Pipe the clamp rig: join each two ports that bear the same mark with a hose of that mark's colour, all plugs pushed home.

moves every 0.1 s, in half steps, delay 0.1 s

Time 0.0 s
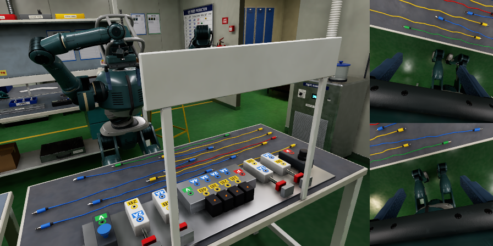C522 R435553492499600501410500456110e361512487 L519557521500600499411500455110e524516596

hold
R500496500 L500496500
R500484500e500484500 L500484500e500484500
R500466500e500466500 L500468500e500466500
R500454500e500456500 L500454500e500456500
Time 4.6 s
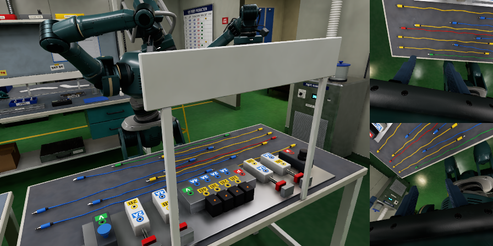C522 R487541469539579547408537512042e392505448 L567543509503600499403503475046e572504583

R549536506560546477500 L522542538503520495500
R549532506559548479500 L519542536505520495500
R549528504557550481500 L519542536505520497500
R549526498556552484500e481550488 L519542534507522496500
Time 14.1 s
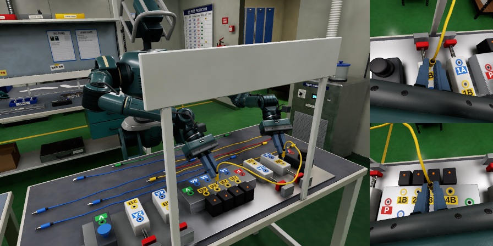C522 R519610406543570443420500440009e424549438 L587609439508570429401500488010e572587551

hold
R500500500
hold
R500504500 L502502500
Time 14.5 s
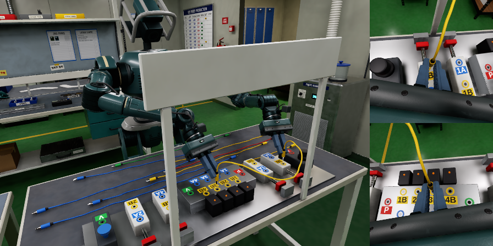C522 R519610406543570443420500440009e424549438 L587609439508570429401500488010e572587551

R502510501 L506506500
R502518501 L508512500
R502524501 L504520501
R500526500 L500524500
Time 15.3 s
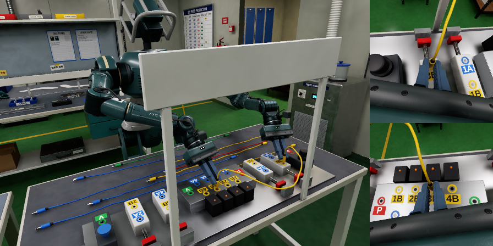C522 R519616406543569443420500440009e425553439 L588615439509569428401500488010e571589552

hold
R500506500
hold
R500512500 L500510500
R498520500 L500520500
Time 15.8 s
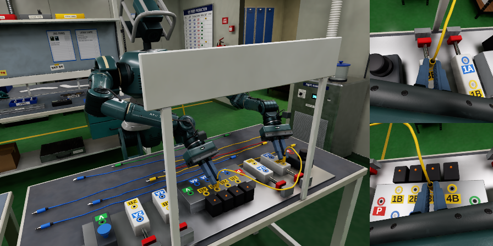C522 R519616406543569442420500441009e425554439 L588615439509569428401500488010e571589552

R498528500 L500526502
R498528500 L500524502
R498530500 L500528502
R498536500 L500532502
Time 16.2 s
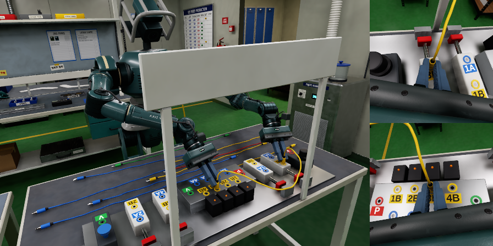C522 R519618406544568441420500441009e425555439 L588617439509568427401500488010e570590552

R498540500 L500532502
R499542502 L500538502
R499538502 L500540502
hold
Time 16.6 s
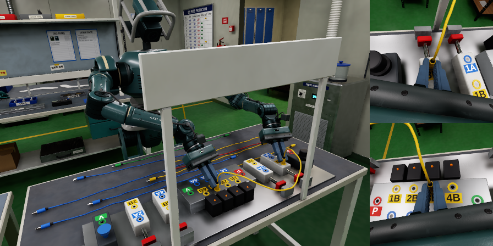C522 R519619406545567440420500441009e425557440 L588617439509567426401500488010e570591553

hold
R499522502 L499526502
R499506502508498506514 L500512502509500502513
R499502502 L500510502
L500502500
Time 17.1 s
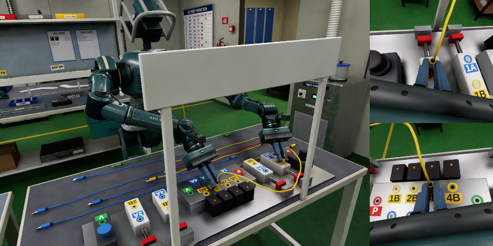C522 R519619406544568442420500440009e425556439 L588618440509568428401500488020e570591553

hold
hold
hold
hold
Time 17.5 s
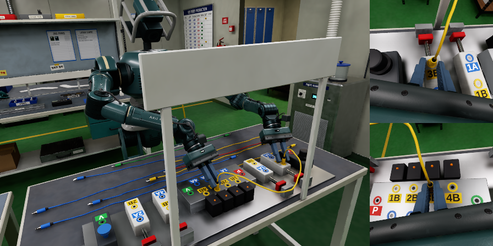C522 R519619406543569443420500440018e425556439 L588618440509569428401500488023e570590552

hold
R500498500 L498500500
R497494505 L499496504
R490486511 L499486513502502500500
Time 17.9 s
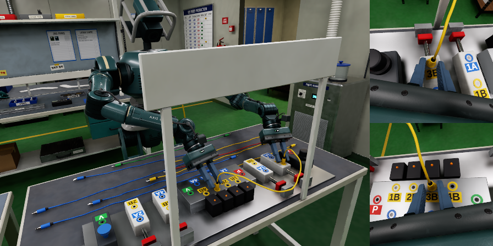C522 R519619406543570443420500440023e424555439 L587618440509569429401500488023e570590553

R483474521500500502500 L499472527504502499500
R475460531502496508500e477464491 L498458542505504497500
R468448543504490516500e477450491 L498448556513508493500
R464446552506484523507e480442493 L496446567522514488507
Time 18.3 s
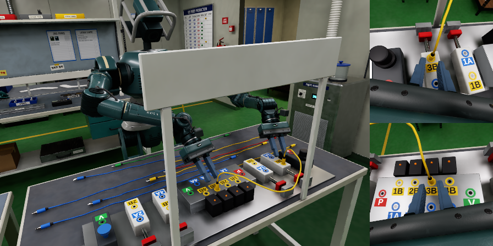C522 R514611413541573445422497437023e420549438 L587610448508573432400503492023e574586559

R464462561508478533500e491442498 L500460574529520484500e518470516
R465484565509474543500 L505482583536524481500e526458529
R468502568510470549500 L510502588542528479500
R468512570511466551500 L517512593546528476500
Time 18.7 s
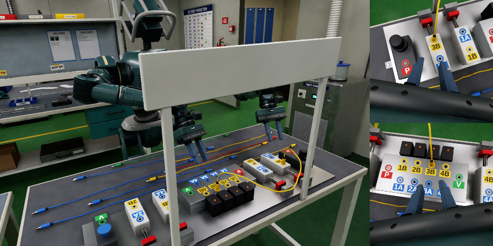C522 R508605425531584455435483426030e420538438 L587605463509584447401515507030e580576565

R468518570513466552500 L515518593546530476500
R468518568513468552500 L517516593546530476500
R468516568511466551500 L517514593546530478500
R467516566511466551500e552490518 L519516592546528476500
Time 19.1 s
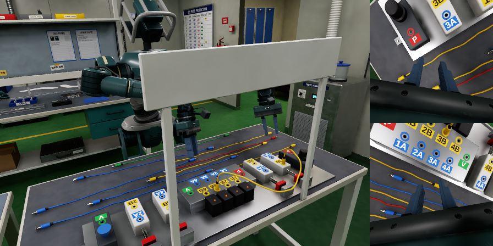C522 R500609441503595468469471410030e428536440 L591608485518596478411526538030e582570571

R467518564511468551500e559494522 L519518590546528476500
R468522562511468551500 L518522588546528476500
R470528559513468550500 L517526584546530476500
R471532557513468550500 L517532582546530476500
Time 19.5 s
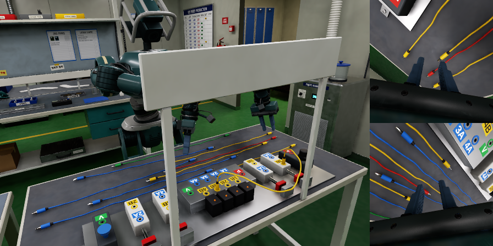C522 R494613453478594473499472404030e441536445 L595612502532595502425524561030e583566576

R471534555511468551500 L518534578546528476500
R472536554511468551500 L520534578546528476500
R474534552510468549500 L517532574544528479500
R477530547509470543500 L515530568538526480500
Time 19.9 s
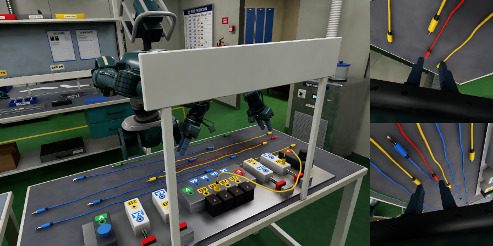C522 R487621466449581472534489407030e454544453 L599620521553581525446510584030e582565580

R482522535508478533500 L511522551529520484500
R487516522505486521500 L508514533520512489500
R494508510503494512500 L504506516511506493500
R499502504501498504500
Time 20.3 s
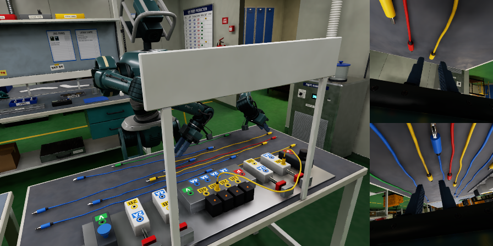C522 R484624472438572468546500411030e460549458 L601624529563572531456500590030e582565582

R500500500 L500500500
hold
hold
hold
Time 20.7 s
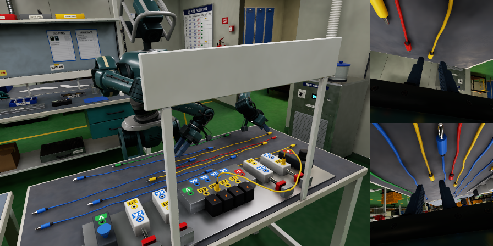C522 R484624472438572468546500411030e460549458 L601624529563571531456500590030e582565582

R493506496500502500491e497498497 L509506504500498500491
R483512492e489498490 L518512508
R476520485500502500500e484506485 L526518512
R473526484500502500500e482508486 L528522514499500502500
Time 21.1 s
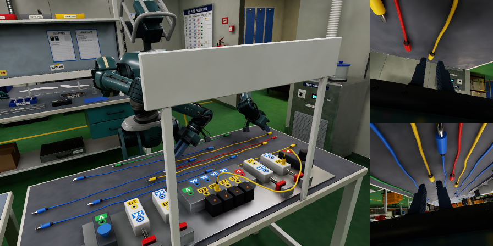C522 R481627470438572469545500411021e458550456 L604626530562571532455500589021e582565583

R479528489 L521526511
R488526493500502500500 L512526507
R495522497 L505522503
R500514498 L502514500
